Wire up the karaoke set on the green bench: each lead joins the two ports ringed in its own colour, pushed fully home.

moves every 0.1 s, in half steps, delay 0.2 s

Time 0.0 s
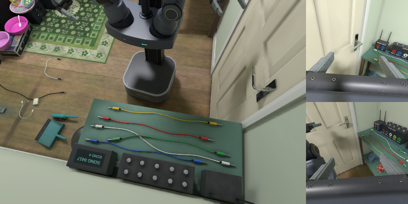C566 R423625412581537455449509415110e401580509 L582637420535517408407498464110e505576461

hold
R497504500501502502500 L500504497498500501500
R492510499502506503500 L497510492
R479522495504512505500 L495522484496500505500
R465536493506520508500 L493532473493498510500
R454550492508526511500 L488544464490498513500
R444560489510532513500 L484554455488498514500
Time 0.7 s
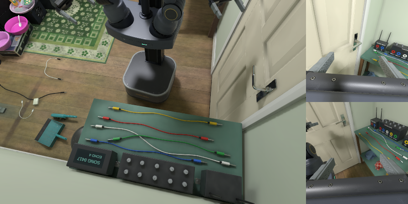C566 R419630411576541449442509419110e401580510 L581641417535515407407494464110e509575461

R440564487510534513500 L481556452489498516500
R442564486512536513500 L481550454492498513500
R458546491509528508500 L487528472496500508500
R479522495504514505500
hold
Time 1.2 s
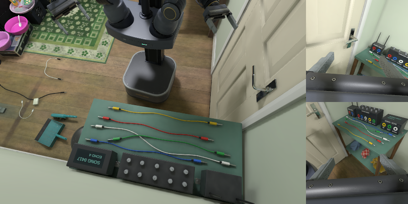C566 R405645408555552435421508440110e402580510 L577654406535512407409480464110e526575459

L501498502
hold
hold
hold
R501498502
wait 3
B503504501
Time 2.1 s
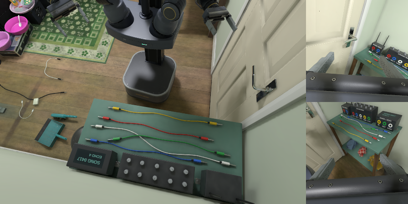C566 R405645408554553434420508441110e402580511 L577653406534511407409480464110e526575459

B509515505
B516526509
B518529510
B514522507
hold
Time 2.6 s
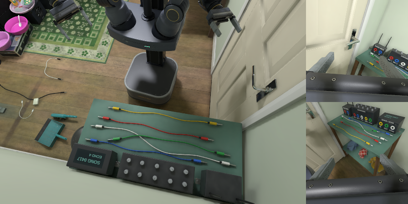C566 R413645399555553435421508439110e408580501 L585654400536512408410480462110e533575452

hold
B500499500
B502502501
B503504501
B503505501
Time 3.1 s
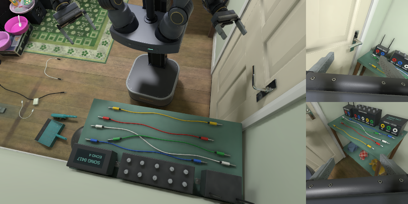C566 R415645396555553436421508439110e410580498 L587653399537511408410480462110e535575450

B503505502
B503506502
B504506502
B505507502
B505508503
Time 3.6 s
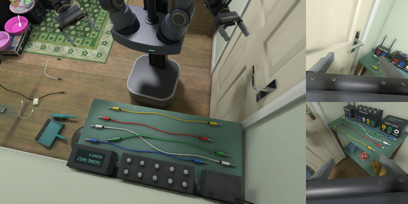C566 R418645393556553436422508438110e412580495 L590653396537511408410480461110e538575448

B505509503
B506509503
B506509503
B506509503
B506509503
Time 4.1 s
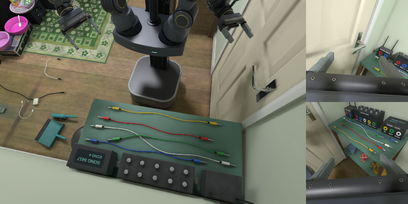C566 R422645388556553437422508437110e416580491 L594653393538511408410480460110e541575444

B506509503
L500500500 B506509503
B506510503
B506510503
B506509503
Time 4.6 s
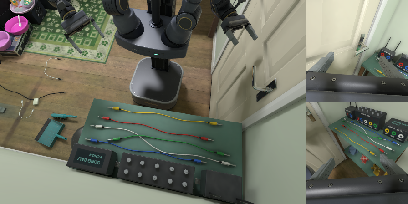C566 R427645383557553437423508437110e419580485 L599653390539511409411480459110e545575441

B505508503
B505508503
B505508503
B504507502
B504506502
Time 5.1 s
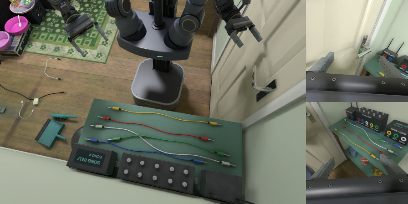C566 R431645379558553438424508436110e422580481 L603654388540511409411480458110e549575437

B503505502
B503505502
B502504501
B502503501
hold
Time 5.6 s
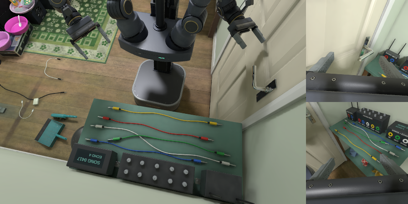C566 R434645376558553438424508435110e425580478 L606654386541511409412480458110e552575435

B501501500
hold
hold
hold
B501501501
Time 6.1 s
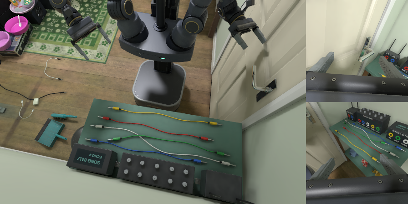C566 R434645375558553438424508435110e425580477 L607654385541511409412480458110e552575435

hold
B501502501
B501502500
B502503501
hold
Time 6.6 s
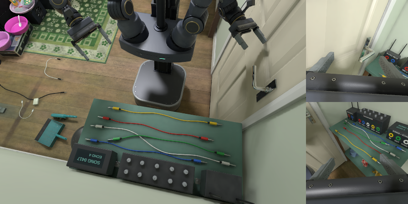C566 R435645375558553438424508435110e425580477 L607653385541511410412480457110e553575435

B502503501
B502503501
B502504501
B502503501
B502504501
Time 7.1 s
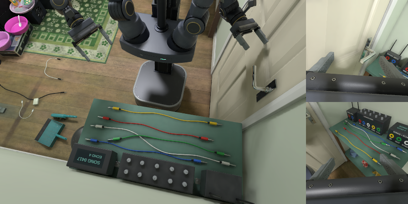C566 R437645373559553439425508435110e427580475 L609654384541511410412480457110e554575433

B503504501
B503504501
B503504502
B502504502
B503505502
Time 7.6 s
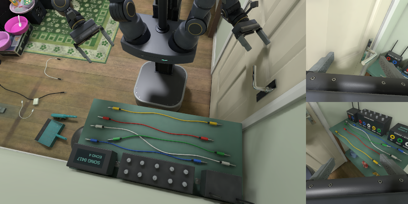C566 R439645371559553439425508434110e428580473 L610654383542512410412480457110e556575432

B503505501
B503505502
B503505502
B503505502
B504505501
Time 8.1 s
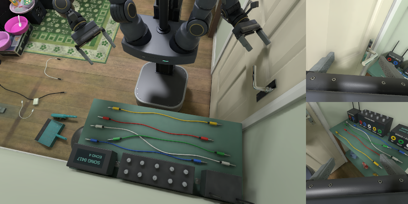C566 R440645369559553439425508434110e430580470 L611654383543512411413480455108e556575431

B503505501
B503506502
B503506502
B504505502
L509504496500500500500
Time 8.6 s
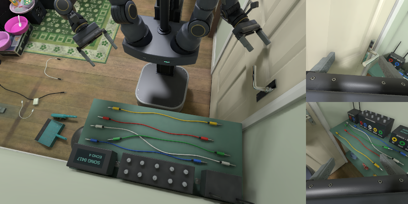C566 R443645367560552439426508434110e432580468 L611654382545512412414479453104e556575429

Re499500498 Le498500501
Re498492494 Le525494494
Re496478491 L512506496500502500497e562478484
Re496480491 Le561478485
Re496480491 Le556478485
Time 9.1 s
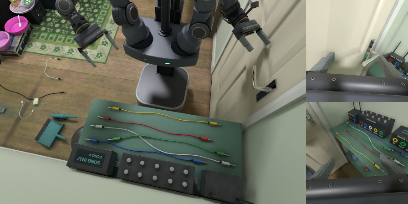C566 R444645366560553440426508433110e433583469 L611653382545513412414479453107e549577431

Re496480491 Le555480487
Re496480491 Le554480485
Re494480492 Le554480485
Re494480492 Le552480486
L503502500500500500500
Re500500500 Le497500500
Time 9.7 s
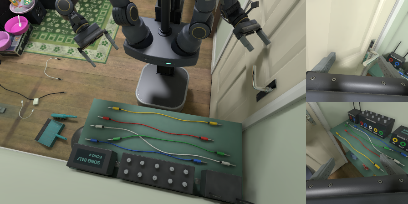C566 R443645366560553440426508433110e433583469 L611654383545513412414479453103e549577431

Re498492497 Le516490495
Re496478491 L503498498e544474489
Re494478492 Le547474490
Re494480492 Le537480493
Re494480492 Le537480493
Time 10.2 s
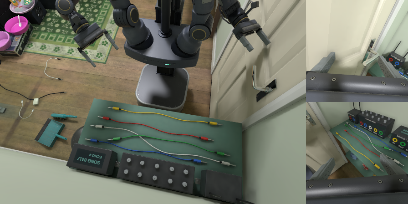C566 R444645366560553439426508434110e433585470 L611654383545513412414479453104e543581432

Re494480492 L503498498500500500466e544476489
R498502497498502501500e494480492 L501494502502506503500e531476492
R491504492498506504500 L495488506506516505460
R478508481496512508500 L490488503508520504460
R467516472494518512460 L486496491504516502460
R453516460492524516460 L481492472500518500460
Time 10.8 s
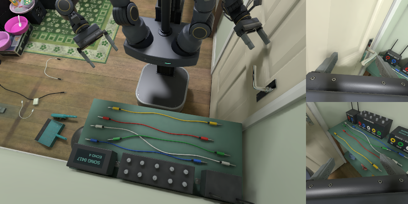C566 R442646364556553436423505437110e432582469 L610652383537517409411478460078e545578431

R448520454489530518460 L477490455500522500500
R459514465491524514500 L480492463500520500500
R482506486e507496492 L490494483
R496500498500504503460e512494493
R500500500500502500460e512496493
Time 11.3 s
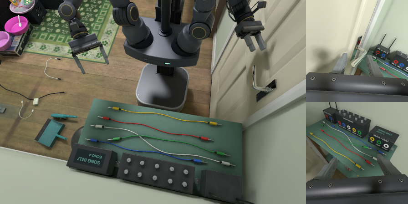C566 R432650356537554424413491452082e432582466 L606651376523518404406478473038e545578434

R501498502500500500468e511496494
Re512496493
hold
Re513496490
hold
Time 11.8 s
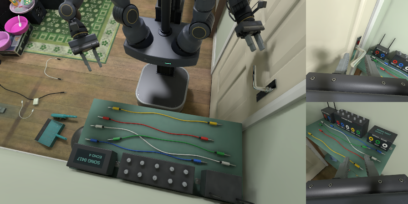C566 R432650356536554424412491452035e435581465 L606650376523518404406478473038e545578434

Re517496490
Re517496490
Re518494487
Re518494487
Re519496486
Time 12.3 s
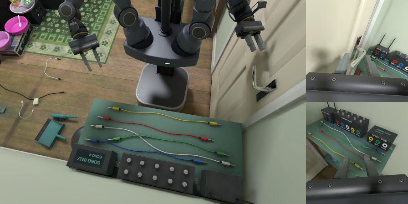C566 R432650356536554424413491452035e439580462 L606650376523518404406478473038e545578434

Re521496485
Re524494482
Re529494479 L500500500500500500497
R489506488498508504500e517496482 L488496481500510500500
R469516471496522511500e493500490 L470488453500526500500
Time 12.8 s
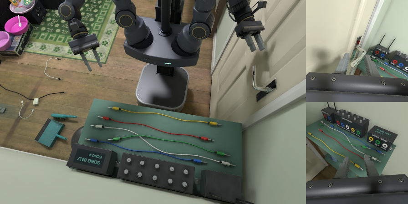C566 R432650356536554424412491452035e445578458 L606650376523518404406478473038e545578434

R456522458496534515500 L454482432499536498500
R454524455496536515500 L446480428497540500500
R457524455496538515500 L439480431497540500500
R459530461499538516500 L434478434499540498500
R464526465500538513500 L429476438497538500500
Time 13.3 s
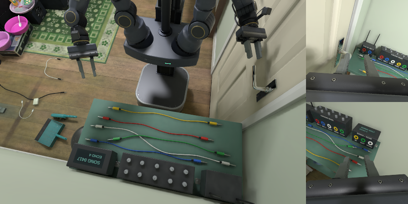C566 R422656345508554416405479477035e435580457 L594647360494517402402479502035e551578437

R468522464498538511500e359566478 L420476440497540500500e526500501
R475520466498540507500 L414474444498540501500
R483526470501540504500 L409472445498540501500
R488526474501540502500 L406470450498540501500
R492528476500542500500 L400470452498540501500
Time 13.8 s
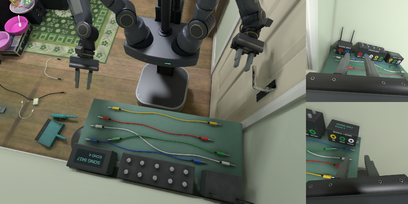C566 R415662337476554419404472510035e404595449 L574640344461515409409479536035e557578439

R497526482500542497500 L397470459498538501500
R502526486499540496500 L397470465498536501500
R510526493498540494500 L395470469500534503500
R516526495496540491500 L394470471502532503500
R522524499494538489500 L396476470507528502500
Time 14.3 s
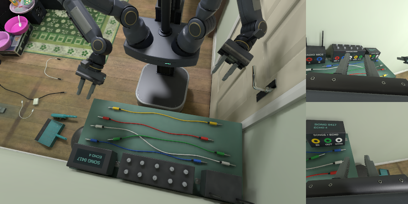C566 R415670332451555432413475543035e398605426 L546633333432514428427478564035e568579436

R524524499493538488500e511536424 L395480469510522503500
R527522503490536487500e513534430 L404492462514514502500
R532524506489536486500 L414504452520506503500
R533522508488534487500 L430520442524496502500
R533518508489528488500 L452536439526486501500
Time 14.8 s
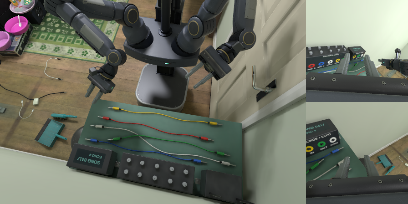C566 R421676331437557447430489571035e401613407 L520629322421519442439469573035e579581424

R527514510490522490500 L471550437527478500500
R520510507492516493500 L490560440528472497500
R511504504495510496500 L502566446525468494500
R505500504 L511570452524466492500e516526441
L515572459523466491500e525534439
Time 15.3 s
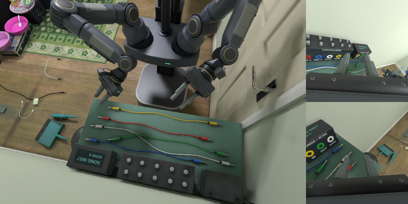C566 R428680333433558455444499583035e406617398 L513642306433534435427455552035e587587406

L521574465522466489500e543552431
L523570471520464490500e538552434
L527566480517464490500e512536446
L525562487515464486500e493522453
L527558493514466485500
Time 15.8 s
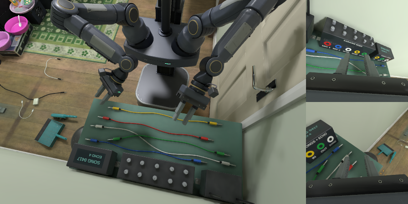C566 R428680333433558455444500583035e406618399 L518661297458552426413455518035e594597391

L530556500512466483500
L532552506511466482500
L531544512510466480500
L533540518507466480500
L531530525505466476500
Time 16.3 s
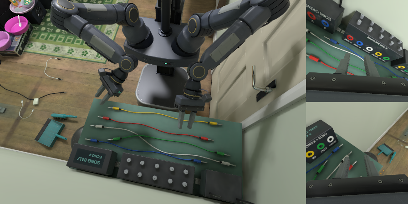C566 R428680333433558455444500583035e406618399 L525675297490564424406468486035e589601381

L531520529502468476500
L531512535501468474500
L531506539499468476500
L527500540499470476500
L526498538498474477500
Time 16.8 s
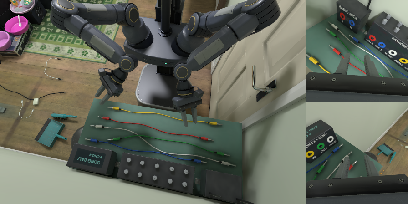C566 R428680333433558455444500583035e406618399 L533680304525564427410488459035e580602374

L520498530498480481500
L514500522499486488500
L507498512500492493500
L505498506500496497500
L501498502
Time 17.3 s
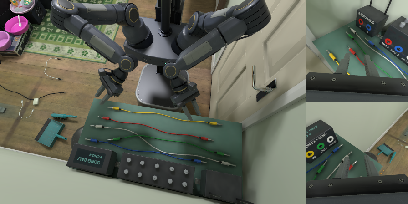C566 R428680333433559455444500583035e406618399 L538680311545558432417500445035e573602371

hold
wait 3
R500500503 L501498504
hold
hold
hold
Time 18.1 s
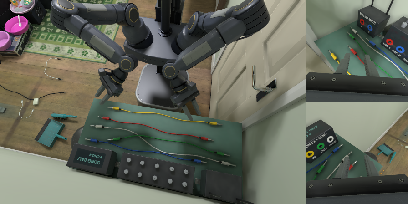C566 R427680333433559455444500583035e405618399 L538680311545559433417500444035e573602371

B501501500
B506508500
B515519500
B524529500
B527532500
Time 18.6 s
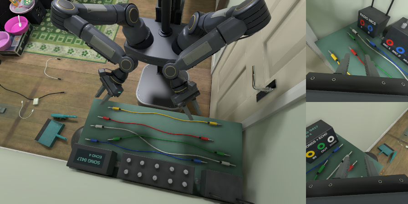C566 R429680330433559455444500583035e408618395 L540679309545558433417500444035e576602368

R503498500500500500500 B523526500
L499496506 B512514500
hold
hold
hold
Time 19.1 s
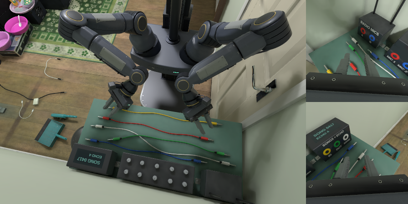C566 R438680319433559455444500583035e416617385 L549680297545559433417500444035e584602357

hold
hold
hold
hold
Le494496502
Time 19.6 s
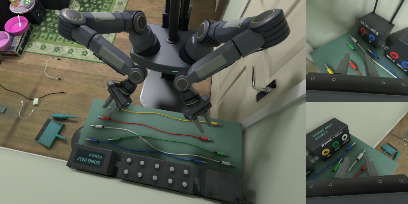C566 R438680319433559455444500583035e416618385 L548680297545559433417500444035e584602357

Le480482513
Le467470522
Le461468529
Le462472526
Le460474527
Le460476527
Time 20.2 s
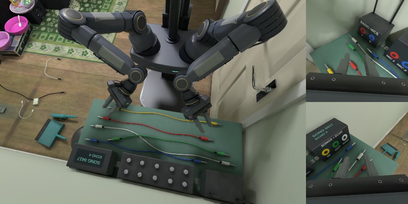C566 R438680319433559455444500583035e416618385 L548680297545558433417500444035e577596362

Le462478526
Le461480524
Le459482523
Le459484523
Le467490519
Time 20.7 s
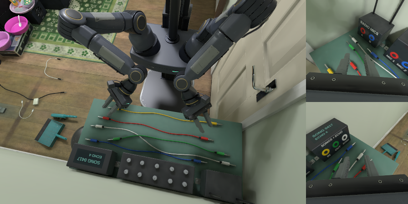C566 R438680319433559455444500583035e416617385 L548680297545559433417500444035e567590369

hold
hold
hold
hold
Re511484502
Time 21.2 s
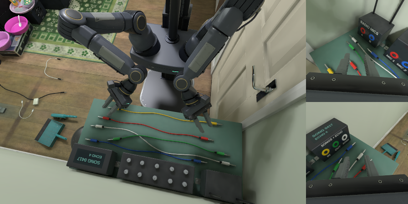C566 R438680319433559455444500583035e416618385 L548680297545559433417500444035e563588372

Re529460509
Re544444515
Re549444516
R501498502e551448515
Re552452513
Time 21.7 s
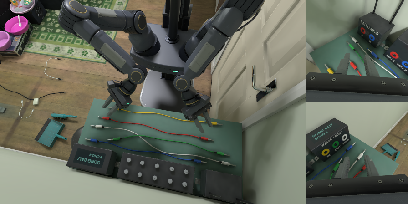C566 R438680319433558455444500583035e423608387 L548680297545559433417500444035e563588372

Re552458513
Re552462513
Re551466512
Re553468511
Re553472511
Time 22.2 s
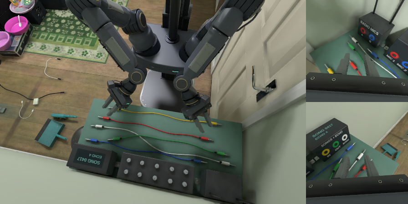C566 R438680319433559455444500583035e437597391 L548680297545559433417500444035e563588372

Re553476511
Re552478509
Re553480508
Re542486506
hold
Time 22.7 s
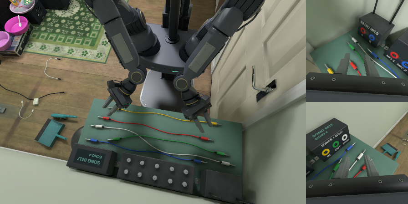C566 R438680319433559455444500583035e450590394 L548680297545559433417500444035e563588372

hold
R495504496500504500500 L505504494500496500500
R489510488500508500511 L512510483500492500497
R479520475500514500500 L522520466500484500500
R471528464500520500524 L530528450500478500500
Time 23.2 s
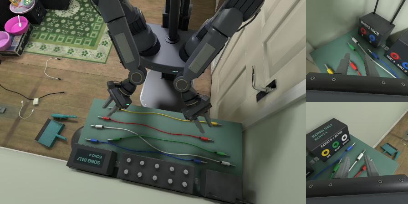C566 R437681318432559456446500584035e453591393 L550681296547559434418500442035e562589370

R463538453500526500500 L541538437500472500496
R457542445500530500500 L546542428500468500500
R454544445500532500500 L548544424500466500500
R455544446499532498500 L550544426500466500500
R461538451499528498500 L542538436497472500500
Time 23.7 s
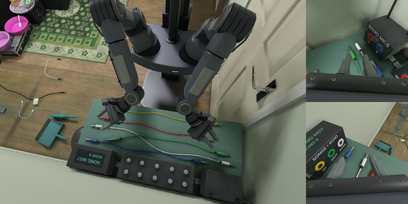C566 R427691305424559474467499595059e456603376 L560691279562559448436501423028e555601355

R469530461500522500500 L532530449497478500500
R478520474500514500500 L524520465500484500500
R486512485500508500500 L515512479500490500500
R494504495 L507504492
hold
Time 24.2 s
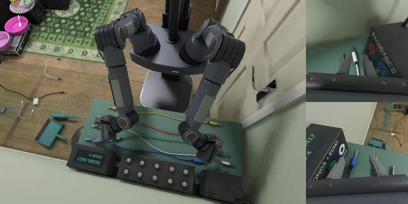C566 R420699296421560488485499599059e456617365 L568699266571559461451501413028e553614344

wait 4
L498498501
L498496501
hold
hold
hold
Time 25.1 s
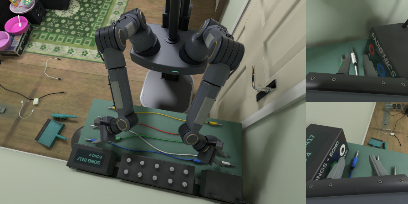C566 R420699295420560488485499599059e456618365 L568699266571559461451500413028e553615344

L503516500
L507534500498498501500
R501500502 L510552500
L510554503
L510542513
L508524524
